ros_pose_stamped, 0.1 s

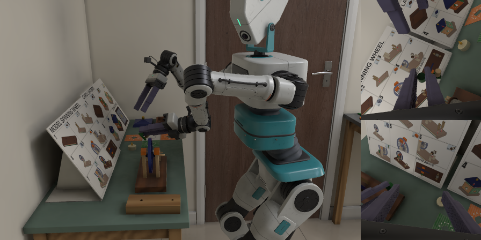R 531 -174 971, 54 31 -78, 30 -94 -17, 92. L 522 -62 903, 87 -44 -24, -45 -51 -73, 17. Base. Camera 524 1203 1354, -11 -94 -31, -99 13 -2
right_pose: {position: {x: 0.5312, y: -0.1738, z: 0.9709}, orientation: {x: -0.937, y: -0.119, z: -0.302, w: 0.129}}
right_gripper: {position: 0.0917}
left_pose: {position: {x: 0.5222, y: -0.0621, z: 0.9035}, orientation: {x: -0.621, y: 0.482, z: -0.606, w: 0.120}}
left_gripper: {position: 0.0169}
base: {forward: 0.0000, left: 0.0000, turn_left: 0.000}

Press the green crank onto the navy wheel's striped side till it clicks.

right_pose: {position: {x: 0.5437, y: -0.1158, z: 0.9572}, orientation: {x: -0.947, y: -0.092, z: -0.257, w: 0.168}}
right_gripper: {position: 0.0639}
left_pose: {position: {x: 0.4918, y: -0.0237, z: 0.9003}, orientation: {x: -0.520, y: 0.569, z: -0.623, w: 0.132}}
left_gripper: {position: 0.0004}
base: {forward: 0.0000, left: 0.0001, turn_left: 0.000}
